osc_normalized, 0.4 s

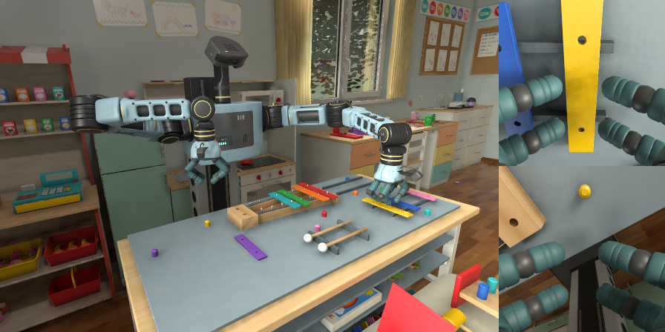R 343 -200 126, -1 -1 -100, -51 -86 1, 21, tips 19 -18 109, 19 19 109, -19 19 109, -19 -18 109. L 600 282 30, 0 0 -100, 0 -100 0, 25, tips 19 20 109, 19 -20 109, -19 -20 109, -19 20 109. Base. Camera 1058 -470 390, -83 48 -27, 51 86 -4

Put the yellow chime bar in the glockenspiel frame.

[0.000, 0.000, 0.000, 0.000, 0.000, 0.000, 0.63, 0.000, 0.000, 0.000, 0.000, 0.000, 0.000, 0.000, 0.000, 0.000, 0.000, 0.000, 0.000, -0.002, -0.001, -0.065, 0.000, 0.000, 0.000, 0.56, 0.000, 0.000, 0.000, 0.000, 0.000, 0.000, 0.000, 0.000, 0.000, 0.000, 0.000, 0.000, 0.000, 0.000, 0.000]
